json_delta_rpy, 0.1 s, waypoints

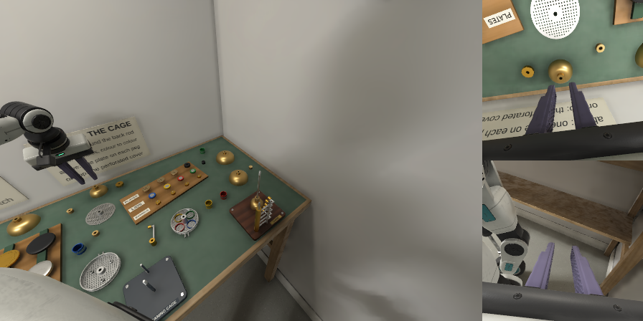R 243 -161 703, 13 88 -46, 99 -14 0, 30. L 349 678 937, 13 23 -96, -87 50 0, 24. Base. Camera 150 31 1361, 72 28 -64, 36 -93 0

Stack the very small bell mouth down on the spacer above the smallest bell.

{"right": {"position": {"x": -0.4, "y": 0.3, "z": 0.8}}, "left": {"position": {"x": 1.0, "y": -1.0, "z": -0.8}, "rotation": {"roll": 0.1, "pitch": -0.2, "yaw": 0.0}}, "base": {"forward": -0.1, "left": 0.0, "turn_left": 0.0}}
